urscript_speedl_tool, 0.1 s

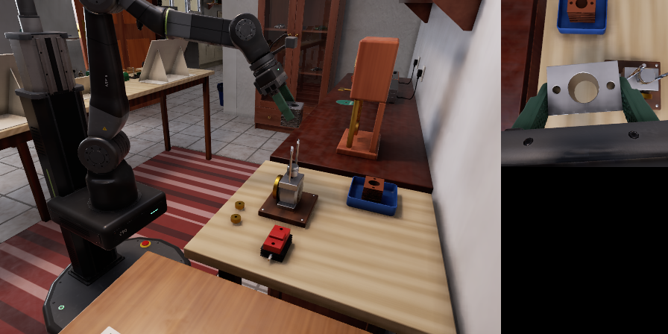R 112 223 778, 55 82 -15, -28 1 -96, 70. Base. Camera 448, 1 45 89, 100 -2 0

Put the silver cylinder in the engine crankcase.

speedl(in_tool([0.075, 0.227, 0.011, -0.15, -0.04, 0.21]), a=5)
rq_move(117)
set_base([0.000, 0.000, 0.00])
